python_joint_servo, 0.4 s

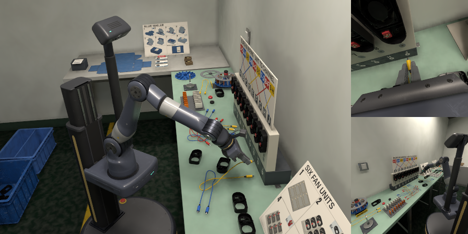R joints -7 34 74 33 39 -51, 662 150 122, 52 41 -75, 62 -79 0, 10. Torso joints 355. Base. Camera 1049 -874 956, -51 70 -49, 83 56 -6
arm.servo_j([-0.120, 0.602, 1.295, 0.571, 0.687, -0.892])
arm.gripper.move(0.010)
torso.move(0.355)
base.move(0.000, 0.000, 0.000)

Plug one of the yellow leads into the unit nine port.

arm.servo_j([-0.163, 0.623, 1.244, 0.509, 0.675, -0.773])
arm.gripper.move(0.000)
